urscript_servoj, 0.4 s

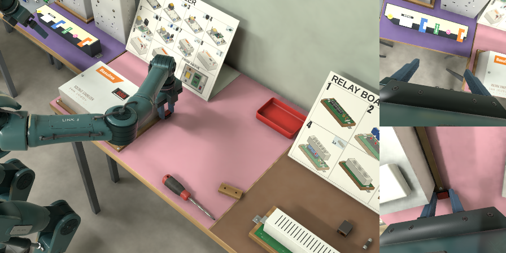R joints 77 39 -87 65 -97 82 -60, 571 -294 26, 0 -1 -100, 100 -6 0, 31. L joints 78 58 -68 126 -111 92 64, 447 219 183, 43 -1 -90, 0 -100 1, 110. Torso joints 319. Base. Camera -177 -1083 1214, 48 44 -76, 67 -74 0
servoj([1.3512, 0.6784, -1.5117, 1.1399, -1.6980, 1.4342, -1.0423]) # right
rq_move(183) # right
servoj([1.3530, 1.0149, -1.1850, 2.2071, -1.9458, 1.6059, 1.1236]) # left
rq_move(0) # left
set_torso([0.319])
set_base([0.000, 0.000, 0.0000])

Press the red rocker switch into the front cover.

servoj([1.3592, 0.6817, -1.5096, 1.1463, -1.6954, 1.4438, -1.0399]) # right
rq_move(255) # right
